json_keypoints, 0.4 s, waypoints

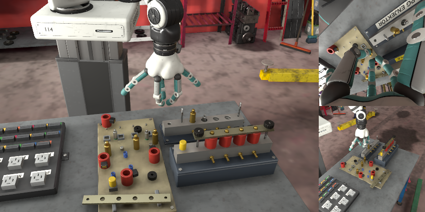R 360 341 1001, 0 0 -100, 96 27 0, 18, tips 0 -17 147, 112 -37 129, 10 14 147, -10 14 147, -112 -36 129. Camera 1068 368 1477, -81 -5 -58, -6 100 1
{"arm": {"points": [360.3, 340.1, 1121.5, 342.1, 335.5, 1001.5, 378.4, 345.8, 1001.5], "thumb": [0.0, -16.6, 147.1], "index": [112.4, -36.7, 129.2], "middle": [10.4, 13.7, 146.6], "ring": [-10.0, 13.7, 146.5], "little": [-111.9, -36.2, 129.5]}}

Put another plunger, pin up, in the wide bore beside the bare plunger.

{"arm": {"points": [386.5, 232.1, 1091.7, 367.7, 227.5, 971.7, 404.8, 237.3, 971.7], "index": [112.0, -36.2, 129.8], "middle": [10.4, 13.8, 146.5], "ring": [-10.0, 13.8, 146.5], "little": [-111.5, -36.2, 129.8]}}
